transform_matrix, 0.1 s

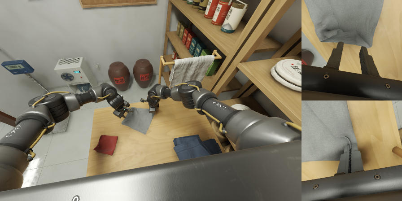R 592 -94 826, 21 0 -98, 95 -23 20, 2. L 538 113 901, 12 -9 -99, -76 63 -15, 34. Base. Head -9 54. Camera 122 -11 1623, 58 -9 -81, -15 -99 0
right matrix: 0.221 0.953 0.209 0.592 0.974 -0.227 0.002 -0.094 0.050 0.203 -0.978 0.826; gripper: 0.002
left matrix: -0.637 -0.761 0.123 0.538 -0.771 0.631 -0.091 0.113 -0.008 -0.152 -0.988 0.901; gripper: 0.034
base: 0.000 0.000 0.000
head: -0.149 0.949

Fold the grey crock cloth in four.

right matrix: 0.222 0.952 0.209 0.592 0.974 -0.227 0.002 -0.094 0.050 0.203 -0.978 0.826; gripper: 0.003
left matrix: -0.493 -0.863 0.110 0.524 -0.870 0.488 -0.076 0.102 0.012 -0.133 -0.991 0.901
head: -0.151 0.949
